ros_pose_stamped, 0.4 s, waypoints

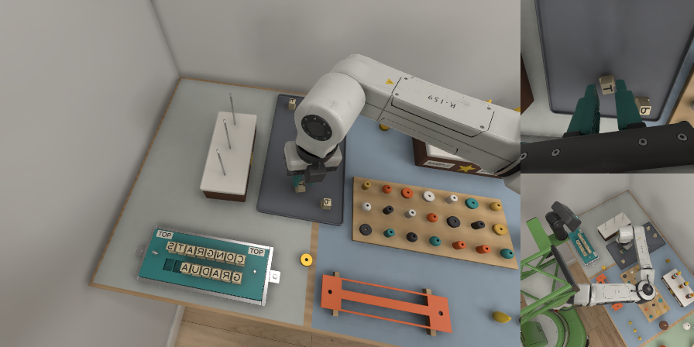R 742 156 857, 0 0 -100, 30 -95 0, 24. Base. Head 11 64. Camera 503 207 1351, 43 8 -90, 19 -98 0
pose: {position: {x: 0.7420, y: 0.1560, z: 0.8572}, orientation: {x: 0.988, y: 0.154, z: -0.002, w: 0.000}}
gripper: {position: 0.0239}
base: {forward: 0.0000, left: 0.0000, turn_left: 0.000}
head: {pan: 0.190, tilt: 1.122}

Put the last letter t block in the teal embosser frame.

pose: {position: {x: 0.7422, y: 0.1570, z: 0.8345}, orientation: {x: 0.988, y: 0.154, z: -0.002, w: 0.000}}
base: {forward: 0.0000, left: 0.0001, turn_left: 0.000}
head: {pan: 0.193, tilt: 1.120}
